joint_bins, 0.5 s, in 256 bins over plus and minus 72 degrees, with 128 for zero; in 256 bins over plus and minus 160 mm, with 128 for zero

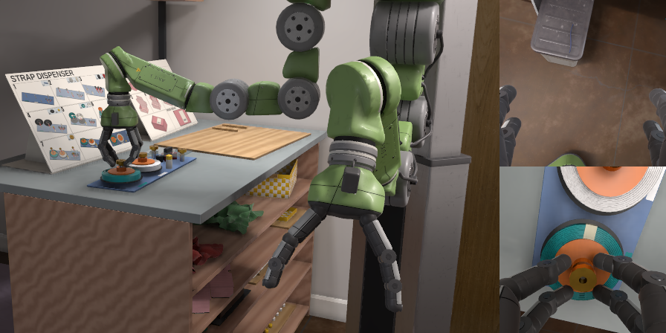R joints 33 -1 75 37 123 144 -63, 472 -449 68, -1 0 -100, -89 45 1, 21, tips 18 -18 146, 18 18 146, -18 18 146, -18 -18 147. L joints 45 -9 61 79 130 135 -130, 425 541 133, 30 30 -91, 82 -57 8, 126, tips 18 74 147, 18 -74 147, -18 -74 147, -18 74 147. Torso joints 682. Base. Camera 792 1107 449, -40 -89 -24, -91 40 3

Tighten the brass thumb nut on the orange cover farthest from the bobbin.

128 125 143 110 138 114 38 32 128 129 129 128 127 129 128 129 129 128 128 128 128 128 128 128 128 128 128 255 128 128 128 128 128 128 128 128 128 128 128 128 128 128 128 128
